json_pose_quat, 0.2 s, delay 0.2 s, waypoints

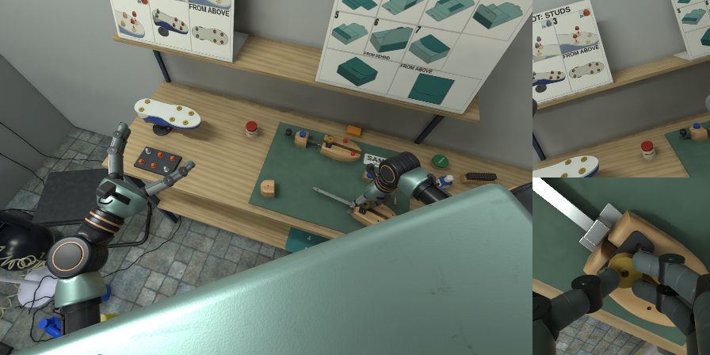R 301 -438 85, 1 -1 -100, -5 -100 1, 8, tips 0 -10 142, 12 16 146, -12 16 146. L 465 99 428, 71 -70 11, -65 -70 -31, 126, tips 0 75 145, 12 -74 147, -12 -74 147. Base. Camera 110 -21 863, 44 -15 -88, -33 -95 0
{"right": {"position": [0.301, -0.438, 0.085], "rotation": [0.006, 1.000, -0.025, 0.003], "gripper": 0.008, "thumb": [0.000, -0.010, 0.142], "index": [0.012, 0.016, 0.146], "middle": [-0.012, 0.016, 0.146]}, "left": {"position": [0.465, 0.099, 0.428], "rotation": [0.172, 0.571, -0.348, 0.723], "gripper": 0.126, "thumb": [0.000, 0.075, 0.145], "index": [0.012, -0.074, 0.147], "middle": [-0.012, -0.074, 0.147]}, "base": [0.000, 0.000, 0.000]}

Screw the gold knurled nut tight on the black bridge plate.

{"right": {"position": [0.302, -0.437, 0.078], "rotation": [0.002, 0.957, -0.291, 0.003], "gripper": 0.000, "thumb": [0.000, -0.006, 0.141], "index": [0.012, 0.009, 0.144], "middle": [-0.012, 0.008, 0.144]}, "left": {"position": [0.466, 0.099, 0.428], "rotation": [0.172, 0.572, -0.348, 0.723]}}
